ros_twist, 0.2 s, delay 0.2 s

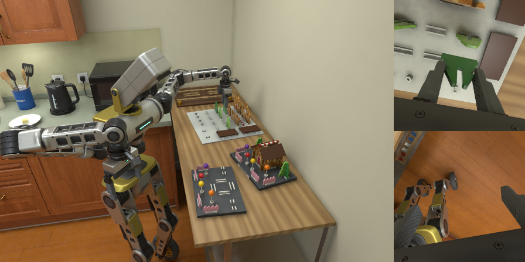R 288 -319 302, 0 0 -100, 0 -100 0, 110. L 203 645 170, -1 1 -100, 69 -72 -1, 39. Base. Camera 851 -803 914, -44 74 -51, 87 49 -3

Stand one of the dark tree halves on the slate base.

right_twist: {linear: {x: 0.000, y: 0.000, z: 0.000}, angular: {x: 0.00, y: 0.00, z: 0.00}}
right_gripper: {position: 0.110}
left_twist: {linear: {x: 0.116, y: -0.216, z: 0.011}, angular: {x: 0.02, y: -0.01, z: -0.03}}
left_gripper: {position: 0.037}
cmd_vel: {linear: {x: 0.000, y: 0.000}, angular: {z: 0.00}}
